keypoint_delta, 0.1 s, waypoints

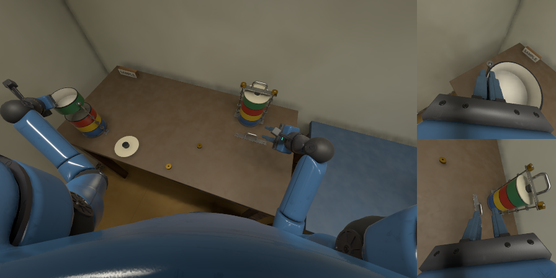R 241 589 367, -34 66 67, 27 -61 74, 26. L -679 550 502, -37 58 73, 89 1 45, 8. Base. Camera 1537, 0 87 50, 100 0 0

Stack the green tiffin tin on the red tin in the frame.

R501499501497504494499499501 L500524500493499497506500503 B500500500
